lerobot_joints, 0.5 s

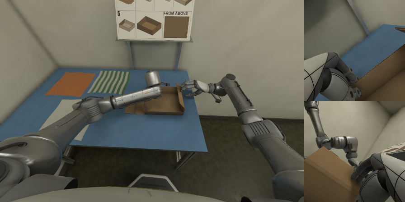R joints 40 33 -16 58 128 -83 -87, 671 -166 875, 1 79 -62, 1 62 79, 55, tips 13 15 134, 25 86 136, 6 87 136, -11 87 132. L joints 51 23 -60 90 14 -76 71, 727 25 850, 12 -1 -99, -99 1 -12, 0, tips 17 -42 133, 25 -55 135, 8 -54 135, -12 -54 131. Torso joints 720. Base. Head 5 50. Camera 132 5 1414, 64 6 -77, 9 -100 0
{"right_j1.pos": 40.0, "right_j2.pos": 33.1, "right_j3.pos": -16.4, "right_j4.pos": 58.4, "right_j5.pos": 128.3, "right_j6.pos": -82.8, "right_j7.pos": -86.8, "right_grip.pos": 53, "right_thumb_x.pos": 12.8, "right_thumb_y.pos": 15.4, "right_thumb_z.pos": 134.1, "right_index_x.pos": 25.2, "right_index_y.pos": 85.7, "right_index_z.pos": 135.6, "right_middle_x.pos": 6.3, "right_middle_y.pos": 86.8, "right_middle_z.pos": 135.6, "right_ring_x.pos": -11.4, "right_ring_y.pos": 87.3, "right_ring_z.pos": 131.6, "left_j1.pos": 50.6, "left_j2.pos": 23.0, "left_j3.pos": -60.0, "left_j4.pos": 89.5, "left_j5.pos": 14.1, "left_j6.pos": -76.1, "left_j7.pos": 70.5, "left_grip.pos": 0, "left_thumb_x.pos": 17.2, "left_thumb_y.pos": -41.6, "left_thumb_z.pos": 133.0, "left_index_x.pos": 24.6, "left_index_y.pos": -54.7, "left_index_z.pos": 135.1, "left_middle_x.pos": 7.8, "left_middle_y.pos": -53.9, "left_middle_z.pos": 134.7, "left_ring_x.pos": -11.7, "left_ring_y.pos": -53.8, "left_ring_z.pos": 130.5, "t1.pos": 720.2, "forward.pos": 0.0, "left.pos": 0.0, "turn_left.pos": 0.0, "pan.pos": 4.9, "tilt.pos": 49.9}

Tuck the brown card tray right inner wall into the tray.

{"right_j1.pos": 42.0, "right_j2.pos": 35.8, "right_j3.pos": -24.0, "right_j4.pos": 67.3, "right_j5.pos": 122.2, "right_j6.pos": -76.3, "right_j7.pos": -79.5, "right_grip.pos": 54, "right_thumb_x.pos": 12.9, "right_thumb_y.pos": 15.7, "right_thumb_z.pos": 133.8, "right_index_x.pos": 24.3, "right_index_y.pos": 87.0, "right_index_z.pos": 135.6, "right_middle_x.pos": 6.3, "right_middle_y.pos": 86.6, "right_middle_z.pos": 135.5, "right_ring_x.pos": -11.5, "right_ring_y.pos": 87.6, "right_ring_z.pos": 131.5, "left_j1.pos": 50.5, "left_j2.pos": 22.7, "left_j3.pos": -60.2, "left_j4.pos": 88.9, "left_j5.pos": 14.0, "left_j6.pos": -76.0, "left_j7.pos": 70.7, "left_grip.pos": 0, "left_thumb_x.pos": 12.2, "left_thumb_y.pos": -74.6, "left_thumb_z.pos": 117.0, "left_index_x.pos": 20.1, "left_index_y.pos": -34.8, "left_index_z.pos": 125.0, "left_middle_x.pos": 6.5, "left_middle_y.pos": -47.4, "left_middle_z.pos": 131.7, "left_ring_x.pos": -11.2, "left_ring_y.pos": -46.8, "left_ring_z.pos": 126.8, "t1.pos": 720.2, "forward.pos": 0.0, "left.pos": 0.0, "turn_left.pos": 0.0, "pan.pos": 5.0, "tilt.pos": 49.9}
